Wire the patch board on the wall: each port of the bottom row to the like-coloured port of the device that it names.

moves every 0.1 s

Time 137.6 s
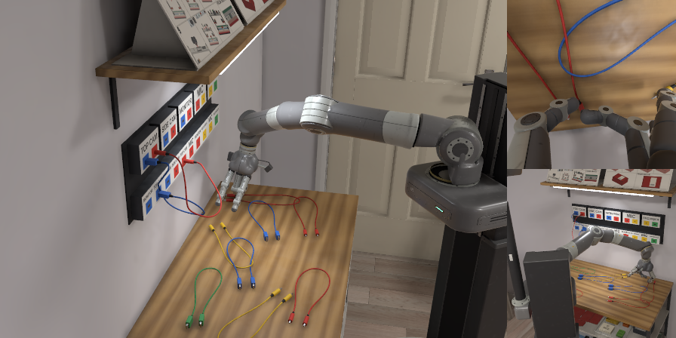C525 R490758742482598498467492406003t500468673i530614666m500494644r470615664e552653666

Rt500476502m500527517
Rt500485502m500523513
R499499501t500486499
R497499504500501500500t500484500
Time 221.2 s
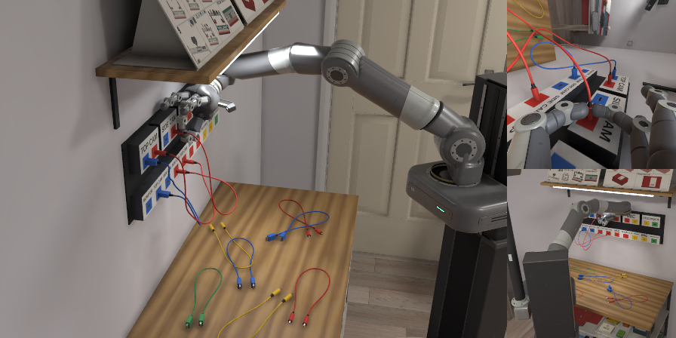C525 R454658643462540417491409460003t500483657i530594676m500509661r470595676e563611652

R501500500
R502500500
hold
hold
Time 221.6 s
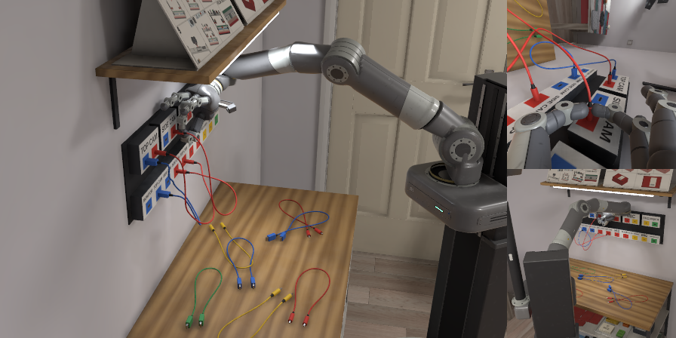C525 R454658643461540417491409460003t500483657i530594676m500509661r470595676e563609651

R501499501500500500500t500514491m500477483
Rt500505497m500491495
Rt500499500m500501500
Rt500498500m500502500
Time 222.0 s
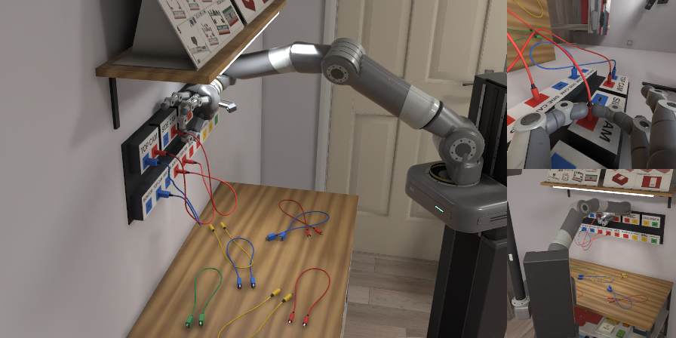C525 R454658644461540417491409460005t500482658i530594676m500510661r470595676e564609651

R501500500t500497500m500503500
Rt500495500m500504500
Rt500490500i500514493m500513499r500513493
Rt500494500i500517491m500511499r500520489
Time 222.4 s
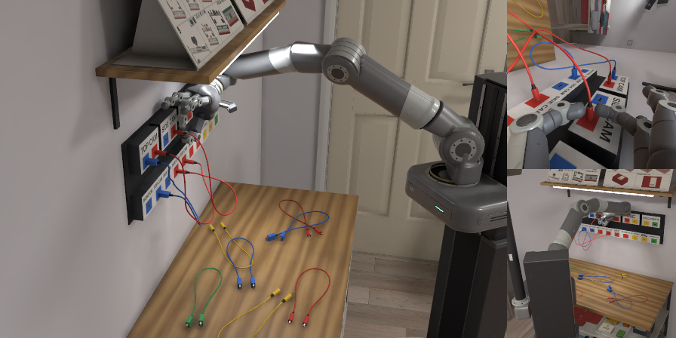C525 R454658644461540417491409460018t500476658i530600673m500518661r470600673e564609651

Rt500497500i500521488m500507499
Ri500515490r500518488
Rt500501500i500512491r500512491
Ri500509493r500509493
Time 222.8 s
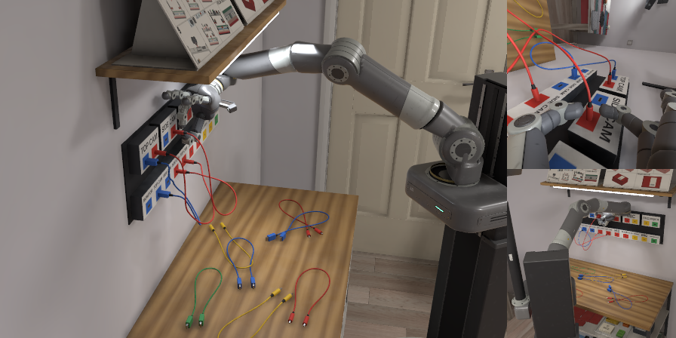C525 R454658643461540417491409460024t500475657i530619661m500522660r470621660e564609651

Ri500507495r500505496
hold
hold
R500499501
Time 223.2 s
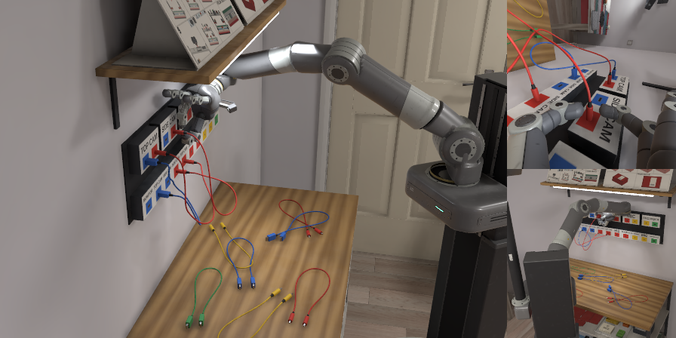C525 R454658643461540417491409460024t500475657i530623658m500522660r470625657e564609651

R501498503i500501499
R503496508i500502498
R506494512
R512493513
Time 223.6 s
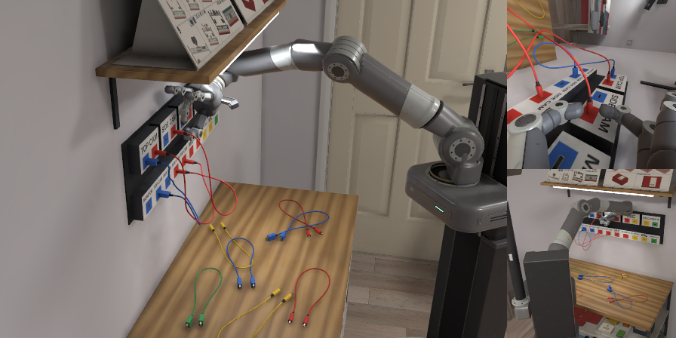C525 R455656647461540417491409460024t500475657i530623659m500522660r470625657e564608653

R520493511
R531494506e515479491
R541496500
R547497495
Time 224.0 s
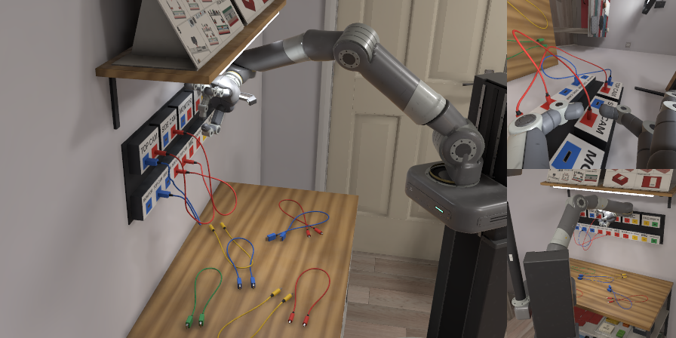C525 R471654649460539417492408461024t500475657i530623659m500522660r470625657e571599650

R551498493
R553503490501498499500
R550511487503496499500
R538527484507493499500
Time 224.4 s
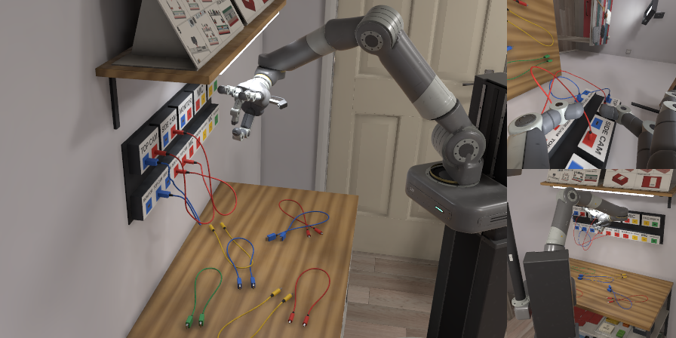C525 R493657645462542417493410458024t500475657i530623659m500522660r470625657e584586643

R525544482511488500500e492506479
R515557481514484501500e478518477
R511564481516481502500e473526475
R511565482516478505500
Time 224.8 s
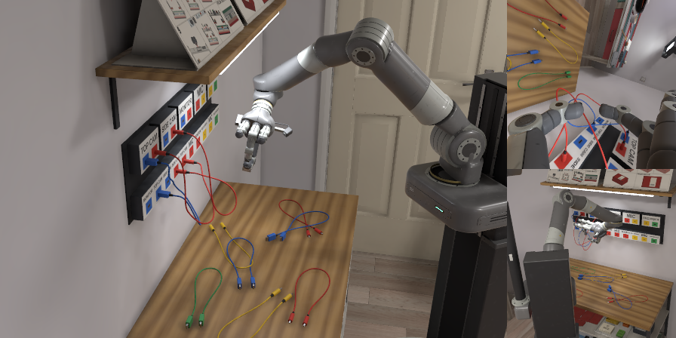C525 R500683637481558421509421440024t500475657i530623659m500522660r470625657e577592633

R511564482515476507500
R511562482513475508500
R512561482512473510500e479537468
R512560482511472512500e482539464
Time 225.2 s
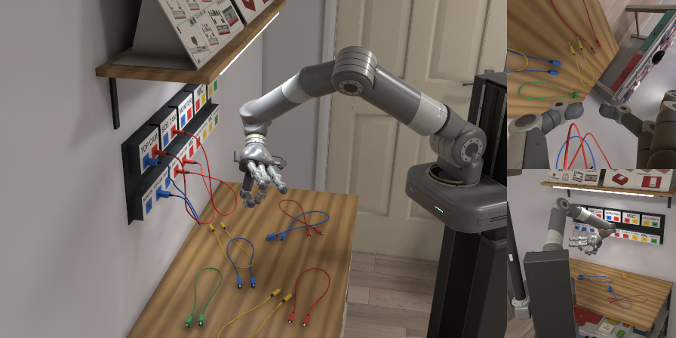C525 R506710629502571430545437437024t500475657i530623659m500522660r470625657e566607622

R511559481509471514500e486539464
R511557482507470517500
R510555483506469518500
R508552482504470519500
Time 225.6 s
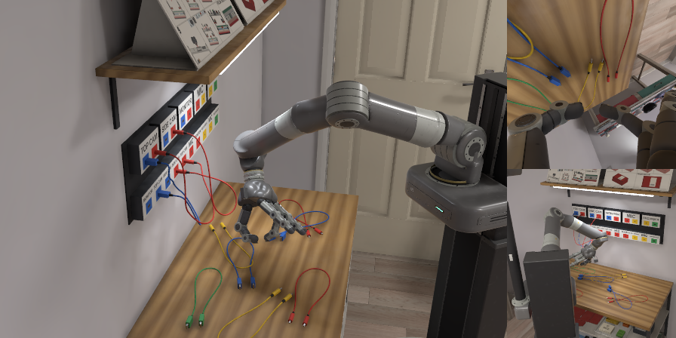C525 R510733623512579439579455458024t500475657i530623659m500522660r470625657e561624607

R504548483502471520500i500503497e499537470
R495539488501477517500e498534479
R486528493501484513500
R478518500501491507500
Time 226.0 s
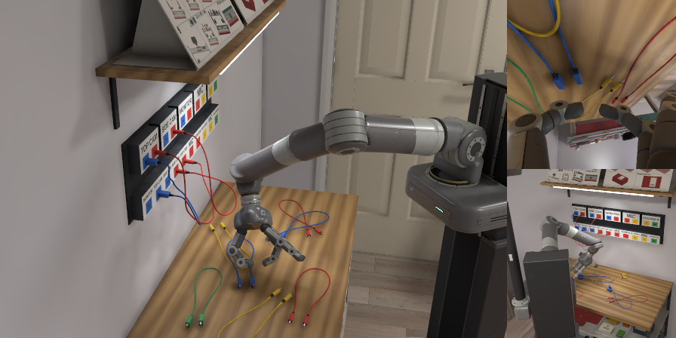C525 R507751617513583446597479491024t500475657i530622659m500522660r470625657e560639599

R473510504500497503500
R471506506
R475504506
R483502504
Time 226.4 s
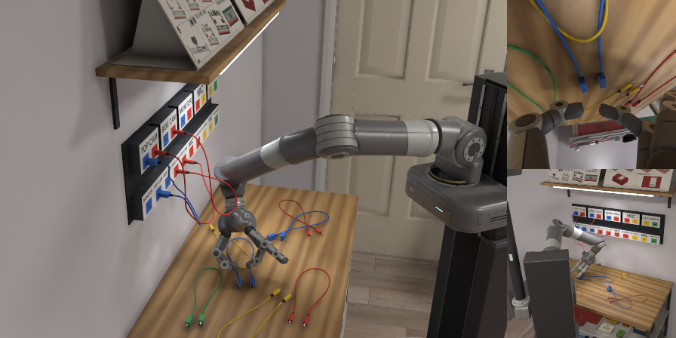C525 R495754620513583446598480493024t500475657i530622659m500522660r470625657e555645606

R491501502
hold
hold
hold
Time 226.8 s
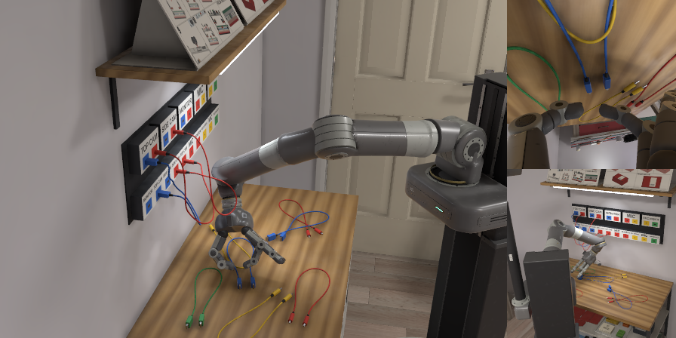C525 R494754620512583446598481492024t500475657i530622659m500522660r470625657e554646608

R499501500
R499504500
R499509500501499500500
R498514500
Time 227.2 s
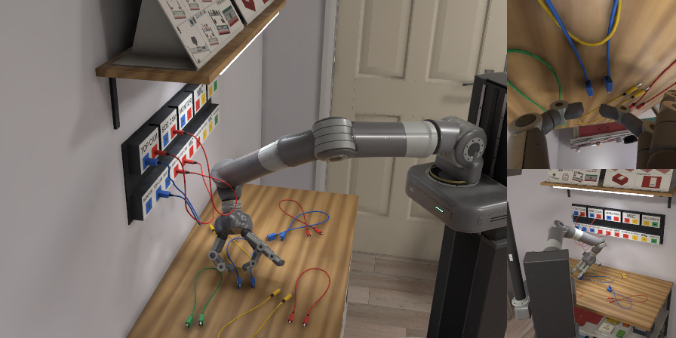C525 R493757620513584447598481493024t500475657i530622659m500522660r470625657e554648608

R497517500
R497518500
R499516500500500501500
R500515500
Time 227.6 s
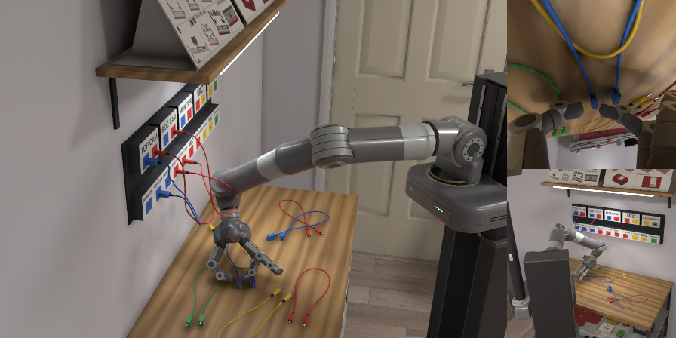C525 R492764620512584447598481493024t500475657i530622659m500522660r470625657e553653609

R500512500
R500510501
R500506500
R501507500
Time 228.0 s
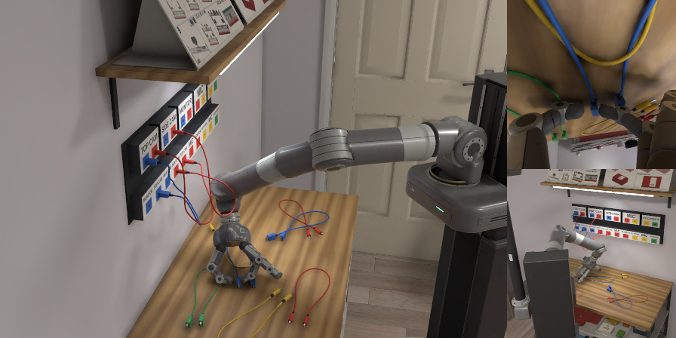C525 R492767620512584447598482493021t500477657i530622659m500521659r470625657e553656610

Rt500499501m500501501
Rm500501502
Rt500498502
R502505500500500499500
hold
Rt500497502
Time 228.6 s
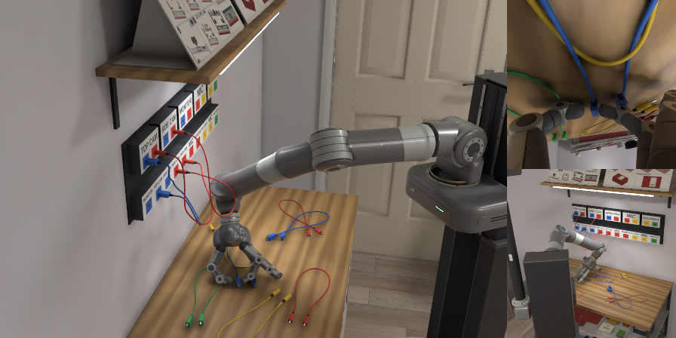C525 R492767620512584447598482493021t500477657i530622659m500521660r470625657e553656609

Rm500501501
R502506499e501506497
R503506498t500497503
R504506497m500502502
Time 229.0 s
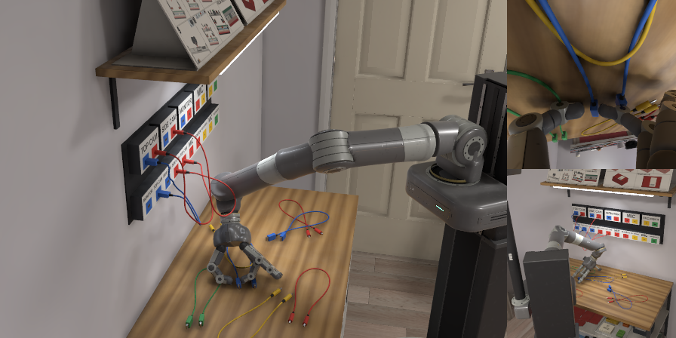C525 R492767620511584447598482493021t500476657i530622659m500521660r470625657e553656608

R504506496
Rt500497502
Rt500497502
Rm500502500
R503506496
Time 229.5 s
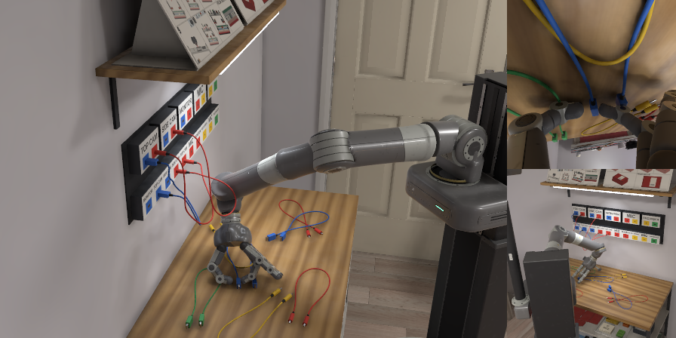C525 R492767620511584447598482493023t500475658i530622659m500522661r470625657e553656608

Rt500503502i500502498m500496500
Rt500505501m500495500
Rt500505500m500494499
Rt500504500i500503497m500495500
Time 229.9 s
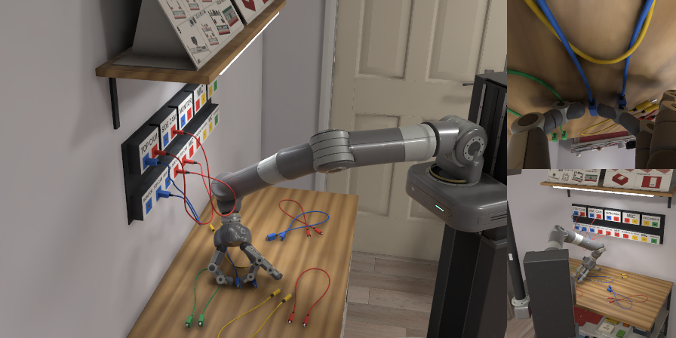C525 R492767619511584447598482493017t500478658i530621660m500518660r470625657e553656608

Rt500504500m500495500
hold
Rt500504500m500499501
Rt500503498i500503497m500496498r500499501
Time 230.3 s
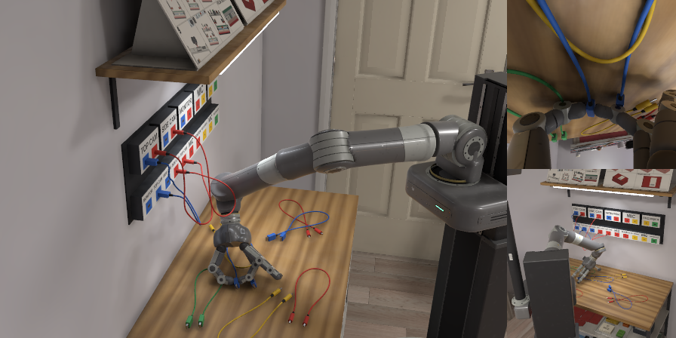C525 R492767619512584447598482493010t500480658i530621660m500514660r470625657e553656608

Rt500510494i500500499m500484491r500496503
Rt500517489i500497503m500474482r500493506
Rt500519489i500494505m500472480r500493506
Ri500494505r500492506
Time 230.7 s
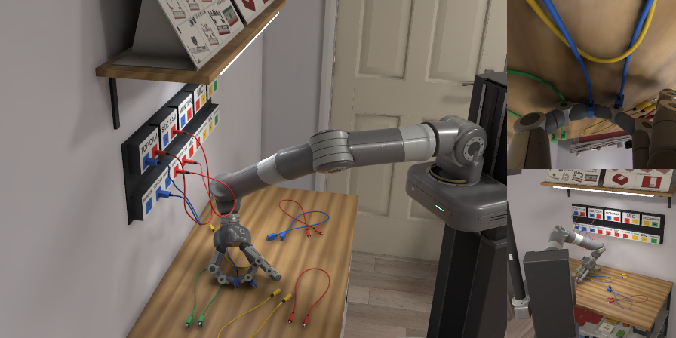C525 R492767619512584447598481493006t500483656i530617664m500512658r470619662e553656608

Ri500493505m500472481r500492506
Ri500494504r500492506
R503504499t500518490i500496503m500471480r500492505
R503501499i500495503r500492505
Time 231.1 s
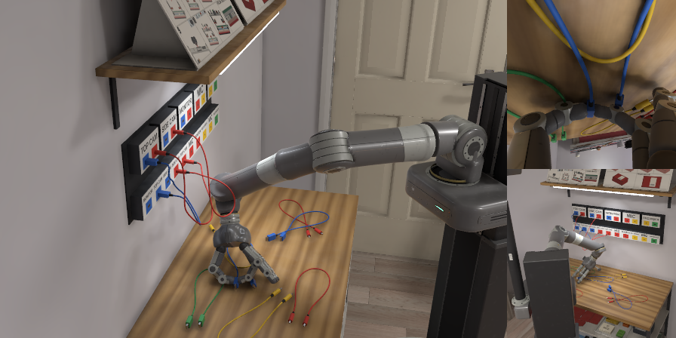C525 R493767619513584447598481493005t500483656i530610669m500512659r470611668e553656608

R503497498
R502488498t500519489i500498501r500493504
R500478499t500517490i500497502m500472480r500494503
R500475501t500514493i500494503m500476485r500493504
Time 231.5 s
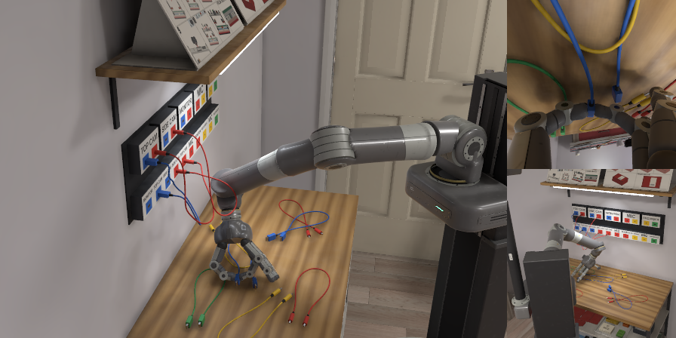C525 R493762618512584447598481493005t500484656i530606671m500512659r470602673e554652607

R500478500t500511495i500493504m500481489r500492504
R500485500t500508496i500496502m500485492
R500492500i500497501r500498501
R500497500i500499500
